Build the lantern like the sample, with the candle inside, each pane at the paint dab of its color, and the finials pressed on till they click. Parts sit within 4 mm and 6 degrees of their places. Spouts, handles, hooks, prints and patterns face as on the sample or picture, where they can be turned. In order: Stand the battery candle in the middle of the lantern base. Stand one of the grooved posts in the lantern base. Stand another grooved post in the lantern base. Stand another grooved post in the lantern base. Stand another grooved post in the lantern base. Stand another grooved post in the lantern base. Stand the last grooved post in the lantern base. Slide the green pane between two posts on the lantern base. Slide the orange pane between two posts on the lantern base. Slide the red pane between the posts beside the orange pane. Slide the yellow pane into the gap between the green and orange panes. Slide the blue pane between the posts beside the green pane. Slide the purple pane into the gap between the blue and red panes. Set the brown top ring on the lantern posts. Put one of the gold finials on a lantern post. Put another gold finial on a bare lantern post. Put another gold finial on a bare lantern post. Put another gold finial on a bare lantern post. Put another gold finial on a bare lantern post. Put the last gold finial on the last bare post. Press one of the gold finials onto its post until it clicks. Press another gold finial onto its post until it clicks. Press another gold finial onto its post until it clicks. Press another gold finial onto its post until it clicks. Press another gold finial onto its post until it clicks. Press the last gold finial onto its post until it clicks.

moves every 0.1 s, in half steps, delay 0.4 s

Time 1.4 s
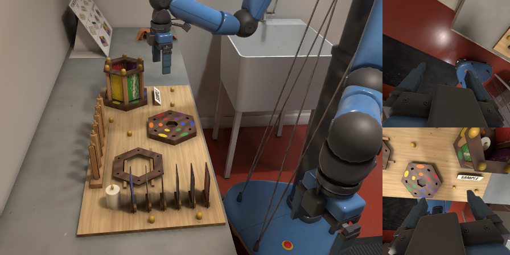C535 R477633525500600500460500592094e549599550 L562633350500600500460500592094e601591418

hold
B502499499
B506498495
B511496489
B516493484
B522491480
B526490476
B529488473
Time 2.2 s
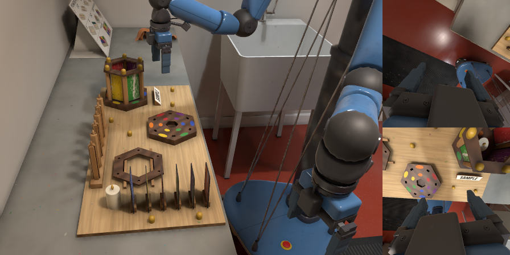C535 R475633528500600500462500592094e547599551 L557633350500600500462500592094e596591418

B531487471
B532487469
B532488467
B532488467
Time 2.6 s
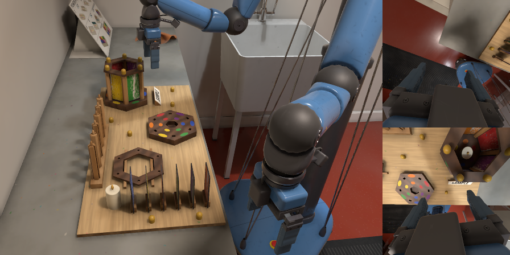C535 R464633538500600500468500595094e538599556 L533633356500600500468500595094e577591420

B531489469
R504498501 B528490473
B524492477
B520492482
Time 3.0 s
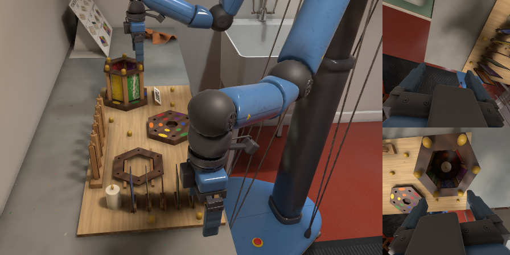C535 R450634553500600500477500597094e526599564 L502633365500600500478500597094e553591425

B515492486
B510494491
B505496496
hold
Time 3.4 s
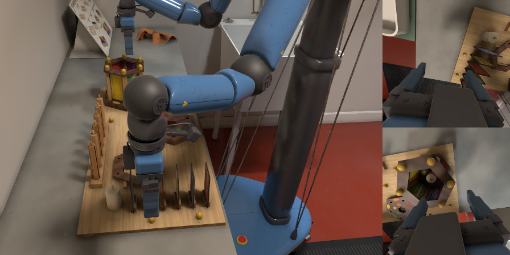C535 R442634565500600500485500599094e518599570 L479634374500600500485500599094e534590430

hold
hold
hold
hold
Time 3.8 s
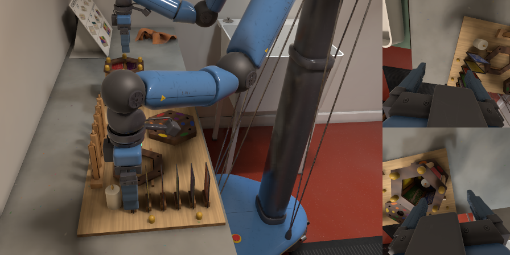C535 R439634569500600500487500599094e516599573 L473634377500600500487500599094e529590432

hold
hold
L502498501
hold
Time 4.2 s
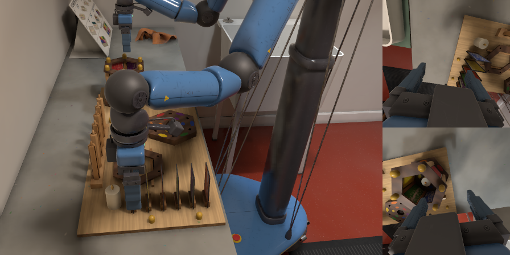C535 R440633569500600500487500599094e516599572 L474634376500600500487500599094e529590432

L503500499500500500460
L495506508
L486514522
L472532544
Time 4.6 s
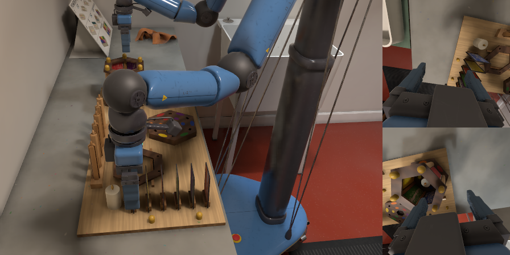C535 R440634569500600500487500599094e516599572 L473633377500600500487500599094e529590432

L457548565
L446558582
L442564589
L448564583
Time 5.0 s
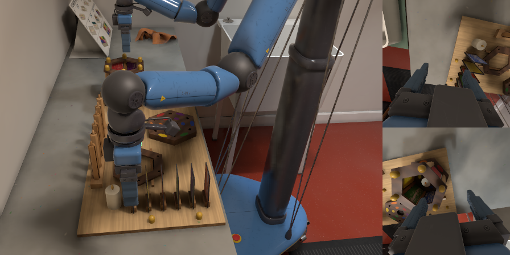C535 R440633569500600500487500599094e516599572 L470637382500600500487500599067e529591435

L453556572
L468546549
L485536523
L496522507
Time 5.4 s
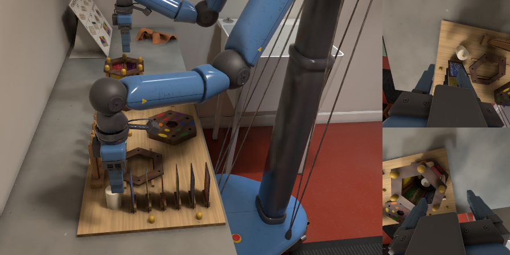C535 R440633569500600500487500599094e516599572 L459651400501600500487500599054e526593443

L499508502
hold
hold
L500512500
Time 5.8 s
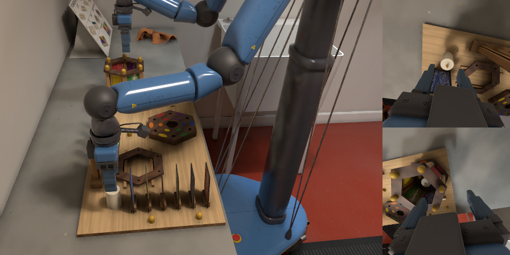C535 R440634569500600500487500599094e516599572 L454659407500600500487500599054e524593445

L500528500
L500548500
L500560500
L499552502
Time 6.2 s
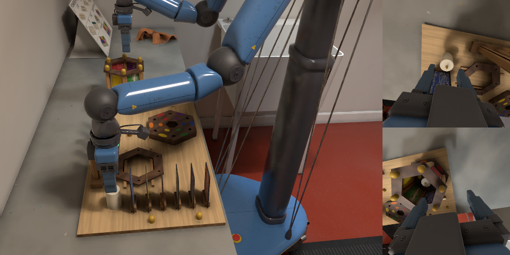C535 R440633569500600500487500599094e516599572 L454661407500600500487500599054e524593445

L499534502499498502460
L500518500499498502460
L502506501500500500460
L502500501500500500460
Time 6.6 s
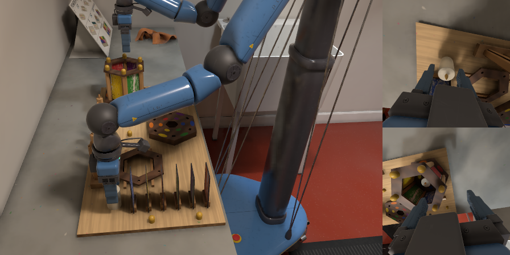C535 R440633569500600500487500599094e516599572 L454672407500600500487500599054e521591444

L500498500500500500463
hold
hold
L500500500
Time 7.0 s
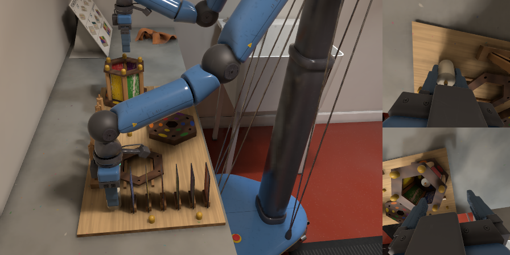C535 R440633569500600500487500599094e516599572 L454675407500600500486500599037e521591444

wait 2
L502486501
L501472506
L502472518
L505476539
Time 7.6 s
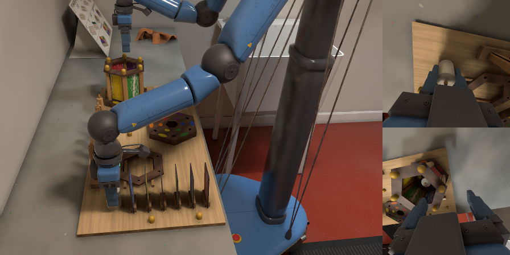C535 R440633569500600500487500599094e516599572 L454675407500600500486500599037e521590443

L510482569
L513488594
L514492610
L517492616
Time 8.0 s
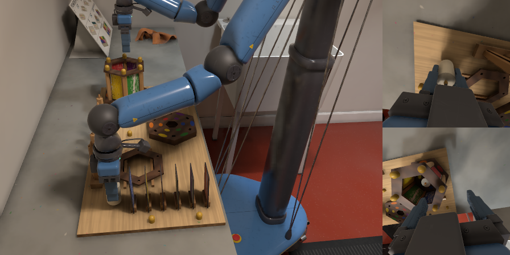C535 R440633569500600500487500599094e516599572 L454670410500600500486500599037e524594447

L521492618
L523490618
L532490616
L540490614
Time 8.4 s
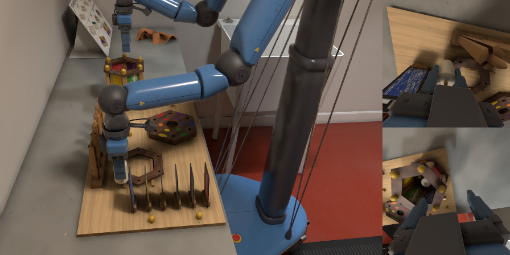C535 R440633569500600500487500599094e516599572 L457667431500600499486501599037e534600458

L549492611
L557492606
L561492604
L563490601
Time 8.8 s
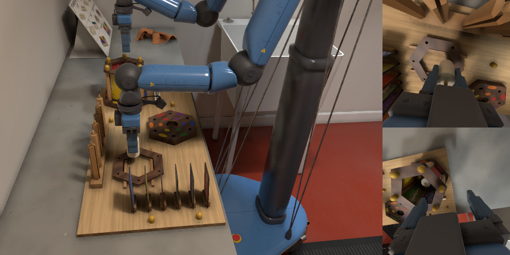C535 R440634569500600500487500599094e516599572 L464665457500600499486501599037e545603466

L562492595
L557494585
L542502563
L528512542
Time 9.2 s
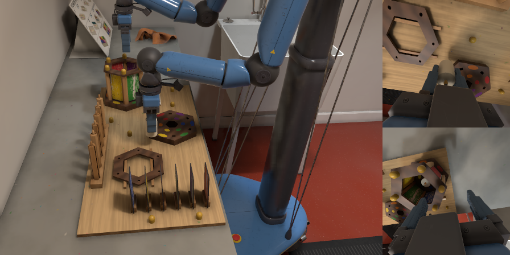C535 R440633569500600500487500599094e516599572 L476663481500600499486501599037e557605469

L513522520
L503526507
L499520502
L499510502
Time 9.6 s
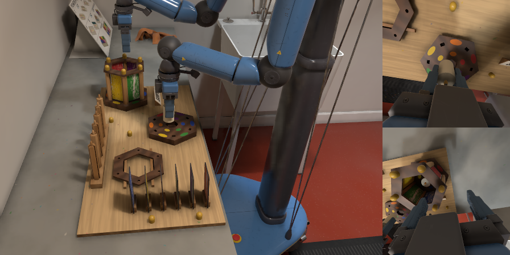C535 R440633569500600500487500599094e516599572 L487662497500600499486501599037e562605468

hold
hold
hold
L503504499
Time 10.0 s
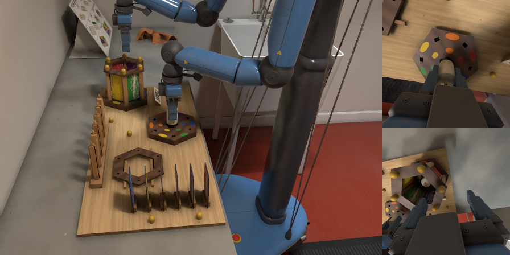C535 R440633569500600500487500599094e516599572 L488667498500600500486500599037e562605468

L503510499
L503514499
L502516501
L500518500
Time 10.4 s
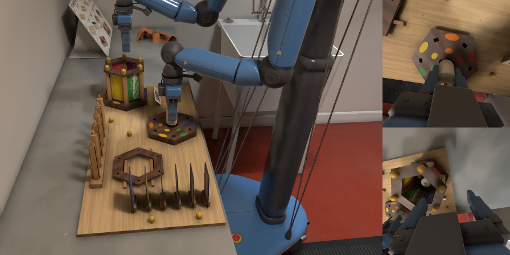C535 R440633569500600500487500599094e516599572 L488668499500600500486500599037e562606468

L500518500
L500510500
hold
L500500500
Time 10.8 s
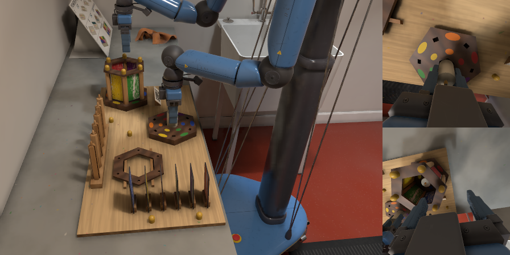C535 R440633569500600500487500599094e516599572 L489671499500600500486500599037e562606468

hold
L500500500500500500517
hold
hold
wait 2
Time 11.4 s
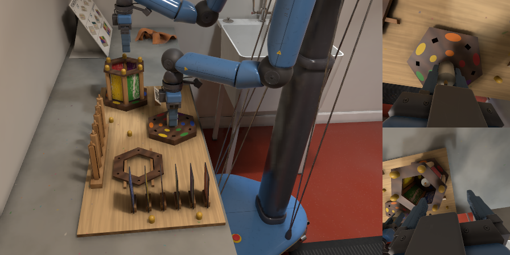C535 R440633569500600500487500599094e516599572 L489673499500600500486500599037e562605468

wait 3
L500496500
L500484500
L503470499
L503446499
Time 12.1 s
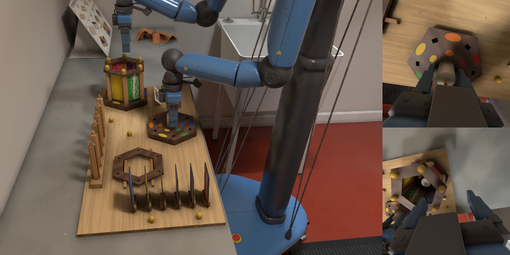C535 R440633569500600500487500599094e516599572 L489673499500600500486500599054e562605468

L500426500
L492432495
L483450486500500500478
L461466468
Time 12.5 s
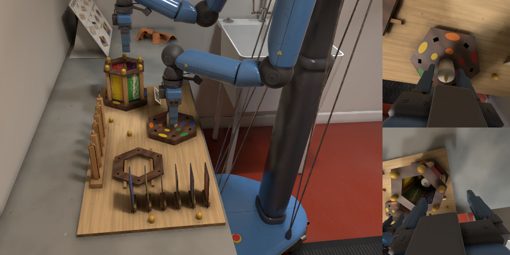C535 R440634569500600500487500599094e516599572 L489666498500600500486500599054e563606468

L440474449
L424476436
L414474427
L410472422
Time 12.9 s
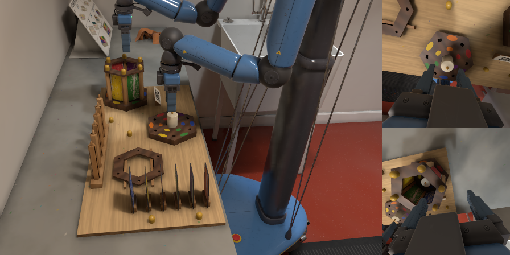C535 R440633569500600500487500599094e516599572 L484654495500600500486500599052e560605469

L412472423
L410470425
L410470425
L412472426
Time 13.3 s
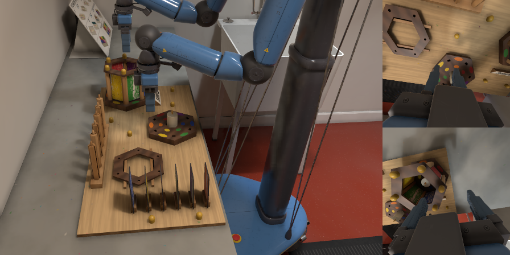C535 R440633569500600500487500599094e516599572 L466648480500600500486500599032e544603470

L419474430
L432480444
L452490459
L472504477
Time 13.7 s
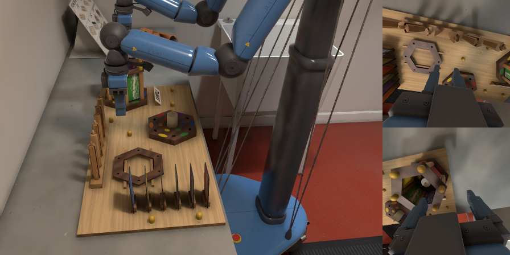C535 R440633569500600500487500599094e516599572 L446642463500600500486500599032e525596466

L488514490
L497510498
L502504501
hold
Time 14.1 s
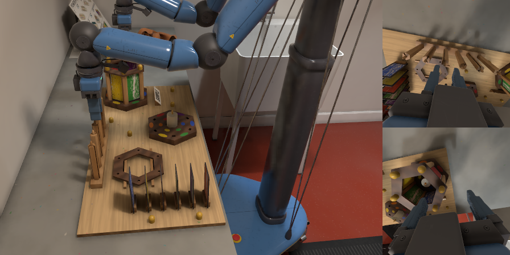C535 R440634569500600500487500599094e516599572 L435640453500600500486500599032e514590462

hold
L500512500
L500526500
L500544500
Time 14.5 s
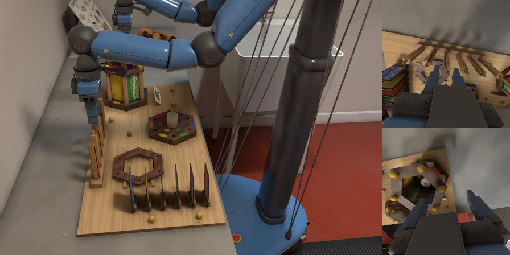C535 R440633569500600500487500599094e516599572 L434642453500600500486500599032e514589462

L500558500
L502564501
L502562501
L500548500
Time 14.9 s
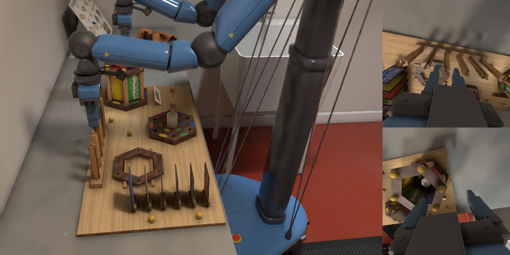C535 R440633569500600500487500599094e516599572 L434648453500600500486500599032e514590462

L500530500500500500468
L500514500
L500506500
hold
